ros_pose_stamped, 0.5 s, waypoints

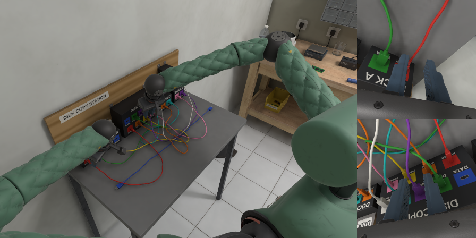R 813 99 141, 34 4 -94, -11 99 0, 22. L 707 385 76, 27 21 -94, -63 78 0, 24. Camera -11 442 875, 64 -40 -65, -50 -86 3
right_pose: {position: {x: 0.8132, y: 0.0991, z: 0.1409}, orientation: {x: -0.052, y: 0.983, z: 0.011, w: 0.175}}
right_gripper: {position: 0.0217}
left_pose: {position: {x: 0.7075, y: 0.3850, z: 0.0761}, orientation: {x: -0.327, y: 0.929, z: 0.057, w: 0.166}}
left_gripper: {position: 0.0237}

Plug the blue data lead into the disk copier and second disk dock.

right_pose: {position: {x: 0.8259, y: -0.0850, z: 0.1883}, orientation: {x: 0.209, y: 0.963, z: -0.038, w: 0.168}}
right_gripper: {position: 0.0247}
left_pose: {position: {x: 0.6634, y: 0.3597, z: 0.0791}, orientation: {x: -0.546, y: 0.820, z: 0.094, w: 0.144}}
left_gripper: {position: 0.0267}
